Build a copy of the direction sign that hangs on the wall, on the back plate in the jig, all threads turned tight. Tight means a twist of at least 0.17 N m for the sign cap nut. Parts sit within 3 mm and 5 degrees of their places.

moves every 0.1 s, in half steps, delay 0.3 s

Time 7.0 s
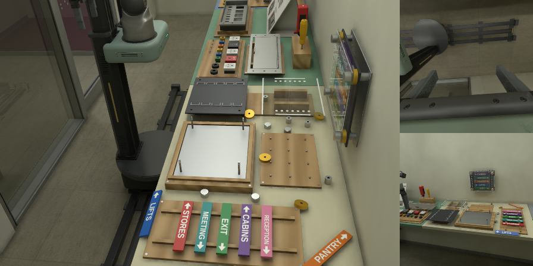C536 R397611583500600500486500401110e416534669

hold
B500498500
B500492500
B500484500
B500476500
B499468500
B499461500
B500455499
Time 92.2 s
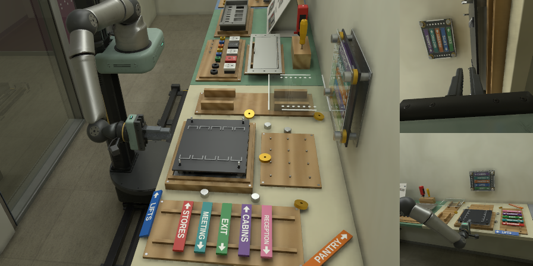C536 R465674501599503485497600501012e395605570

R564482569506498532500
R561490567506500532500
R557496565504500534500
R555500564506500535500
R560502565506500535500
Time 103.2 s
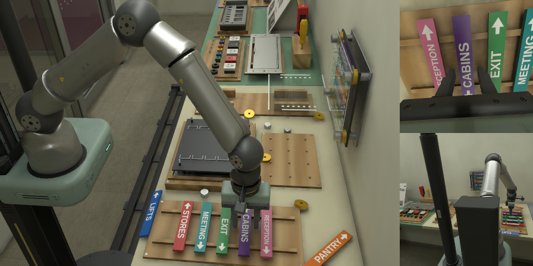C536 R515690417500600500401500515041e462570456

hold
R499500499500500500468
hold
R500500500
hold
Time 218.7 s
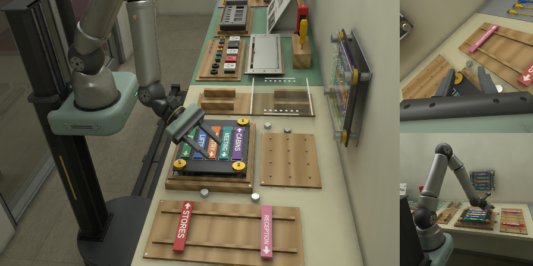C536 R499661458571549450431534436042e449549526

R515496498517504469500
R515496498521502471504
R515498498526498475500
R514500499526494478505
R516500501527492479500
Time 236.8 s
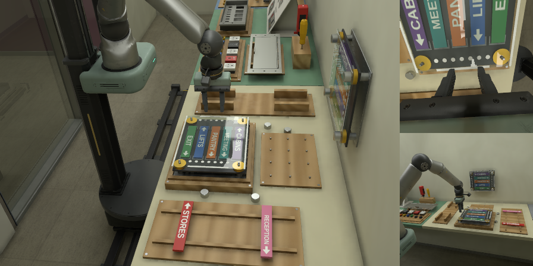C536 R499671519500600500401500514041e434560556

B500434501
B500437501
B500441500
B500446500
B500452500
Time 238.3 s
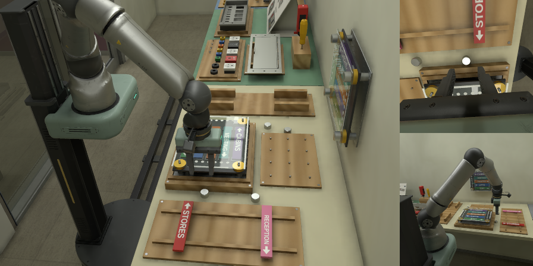C536 R489671449500600500401500514041e423560481

R500510500
R501522501
R500540503
R500556503500502500500
R503562503
R503560503
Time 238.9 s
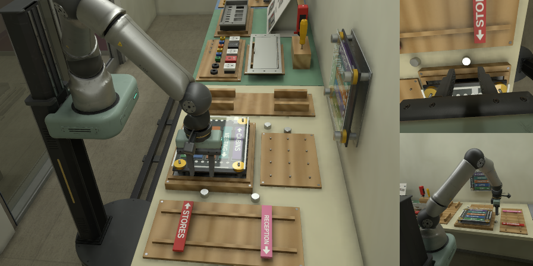C536 R489674449500600500401500514041e424561481

R500548503e513526482
R500538500
R500528500
R500520500
R500512500
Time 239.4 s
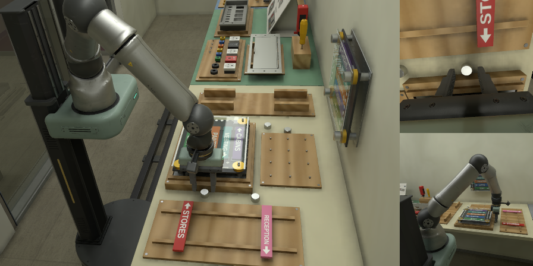C536 R489689449500600500401500515041e429568476

R500504500
hold
R500500500500500500491
R500500500
hold
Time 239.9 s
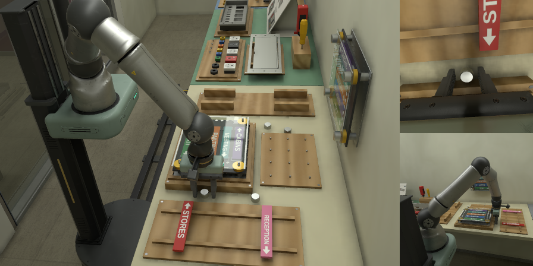C536 R489694449500600500401500515041e431571474

hold
R500500500500500500468
hold
hold
hold
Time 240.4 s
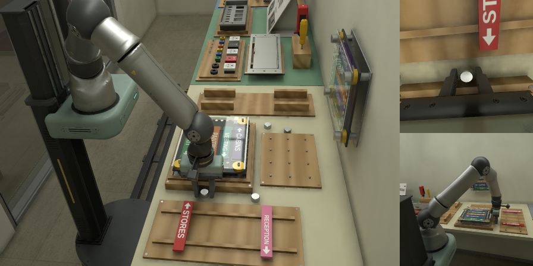C536 R489694449500600500401500515024e431571474

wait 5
R500500503
hold
hold
hold
R500490500
R500480500
R500464500
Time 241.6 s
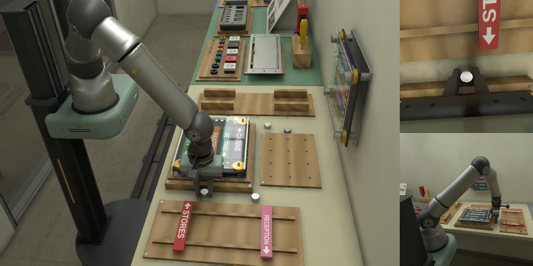C536 R489694450500600500401500515024e431571475

R497450500
R484438512
R469436528e459450533
R452450543e454448539
R441466549e457450542
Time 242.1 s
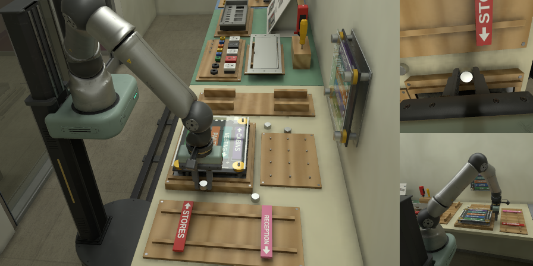C536 R488685450500600500401500515024e428566477

R447476546
R455482537
R471488525
R484492515
R492498506
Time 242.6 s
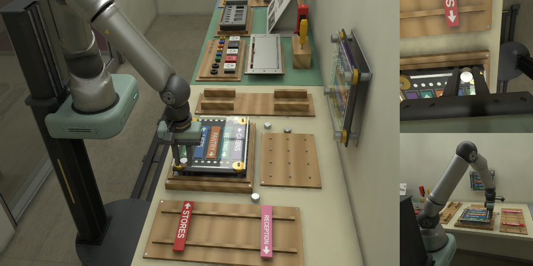C536 R475673462500600500401500515024e417552488

R497500503
hold
hold
R502504507
R502510513
R502514513
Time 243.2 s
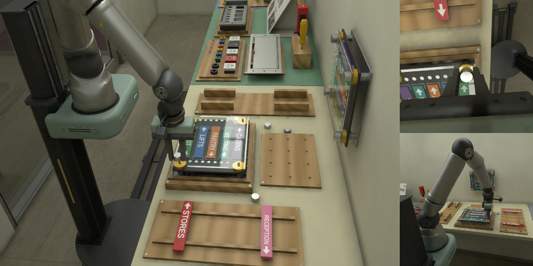C536 R472672465500600500401500515024e415549492

R503516508
R502516504
R501512501
R500506500
hold
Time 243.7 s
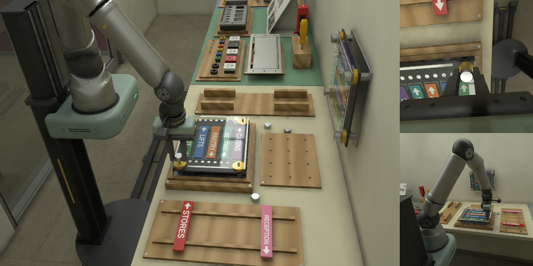C536 R472675467500600500401500515024e416549492

hold
R500502500500500500510
hold
hold
hold
R501498501
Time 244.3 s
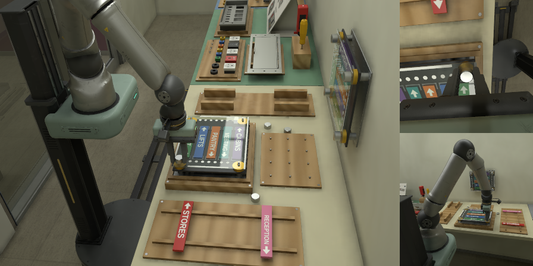C536 R472676468500600500401500515026e417550491

R502498504
R500498506
hold
hold
hold
hold
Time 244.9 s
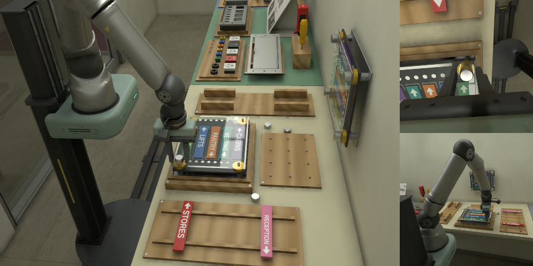C536 R472676468500600500401500515034e417550492

hold
R500500500500478500500
R500500500500436500500e479510478
R500502500500408500500
R499502499500400500500
R500500500500398500500e472518469
R500500500500398500500
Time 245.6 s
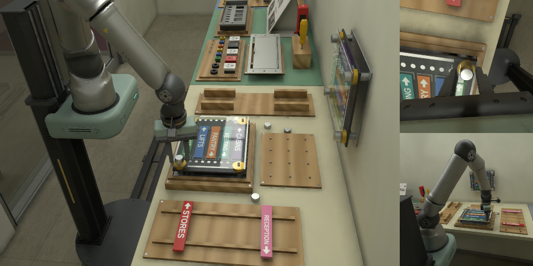C536 R472676468500600500402500482034e415551490

R501500499500400500500
R501500501500400500500e470526467
R500500500500398500500
R499500499500398500500
R500500500500400500500e472530469
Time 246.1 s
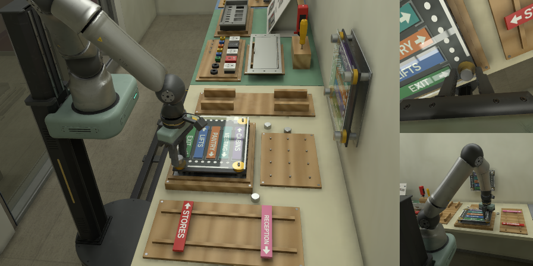C536 R473676468500600500460500408034e408556482

R500500500500400500500
R500502500500400500500e474534469
R500502500500400500500
R499500499500398500500e475536471
R500500500499398499500
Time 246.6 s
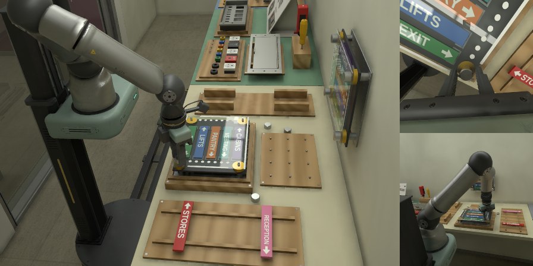C536 R472676468500600500554500416034e400564473

R500500500500400500500e479536475
R501500501500400500500
R500502500500400500500
R500500500500398500500e485536478
R500500500500398500500
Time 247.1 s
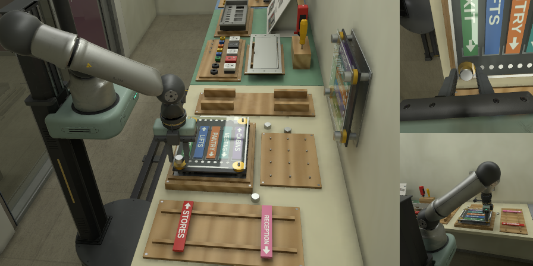C536 R472676468500600500600500498034e393574465

R500502500500400500500e485536481
R501500501499422499500
R500500500500464500500
R500500500500492500500
hold
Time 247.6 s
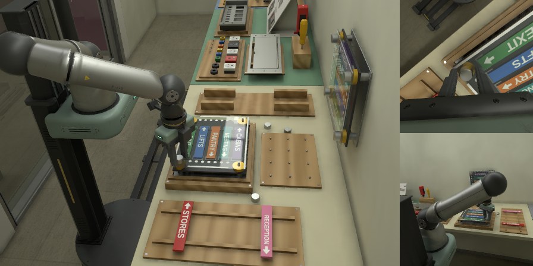C536 R472677468500600500559500581034e389583460

R500500500500500500466
hold
hold
R500500500
R500500500500524500500
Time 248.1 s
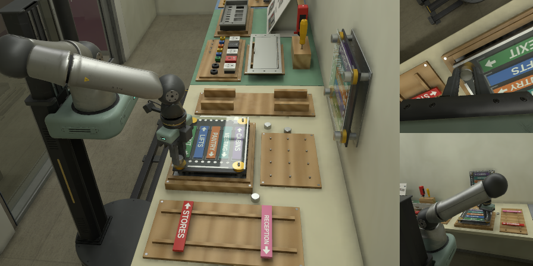C536 R472676468500600500551500586024e389585459

R500500500500568500500e508480510
R500500500500596500500
R500500500500602500500e514466518
R500500500500602500500
R500500500500602500500e517466520
R500500500500602500500
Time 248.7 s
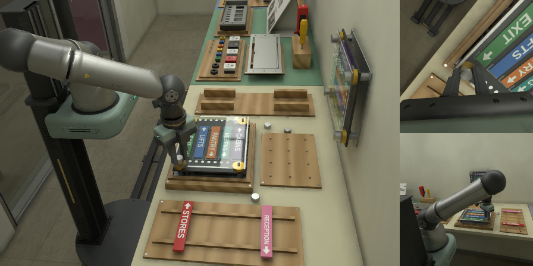C536 R472677468500600500583500555024e390580461

R501500501500604500500
R501500501500604500500e519466523
R501500501501602499500
R501500501501602499500
R501500501500602500500e524468530
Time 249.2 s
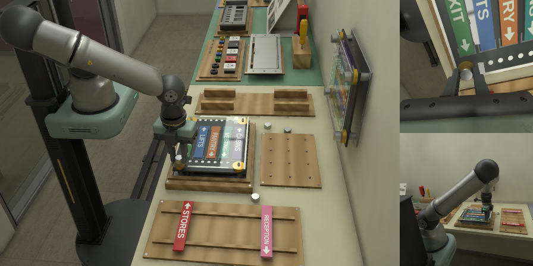C536 R472677468500600500592500460024e395570467

R501500501500602500500
R501500501500604500500
R501500501500604500500e527472530
R501500501500602500500
R500500500500602500500
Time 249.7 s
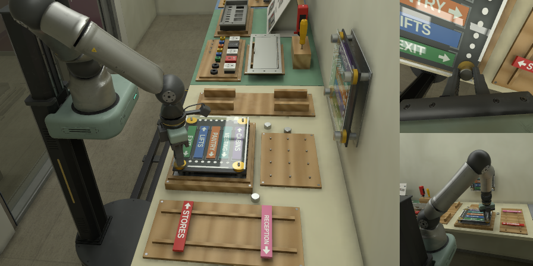C536 R472677468500600500517500401024e402561475

R501500499500602500500e527478530
R501500499500602500500
R500500500500604500500
R500500500500604500500e524484527
R500500500500602500500
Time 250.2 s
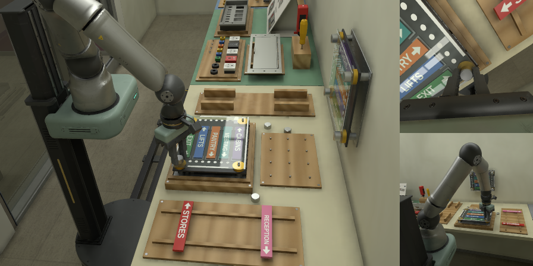C536 R472677468500600500426500432024e410554484

R500498500501602499500
R500498500500602500500e522488526
R500498500500602500500
R500498500500602500500
R500498500500602500500e522492523
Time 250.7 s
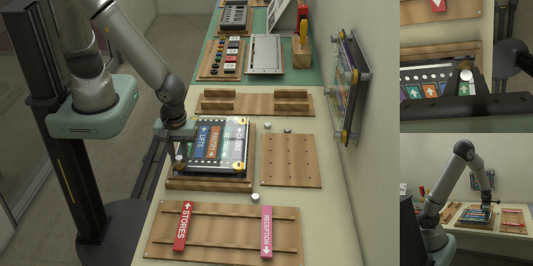C536 R472677468500600500401500516024e418550492

R500498500500602500500
R500498500500580500500
R500498500500538500500
hold
hold
